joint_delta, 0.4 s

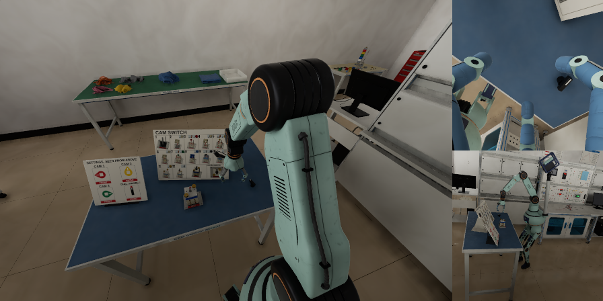R joints 17 22 115 4 36 71, 413 -126 140, 1 1 -100, -1 -100 -1, 80, tips 0 -54 147, 39 23 147, -39 22 147. Torso joints 290. Base. Camera 41 164 748, 61 -41 -68, -56 -83 0

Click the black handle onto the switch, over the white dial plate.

R624552472518483360466t500517500i483491500m517491500 B500500500
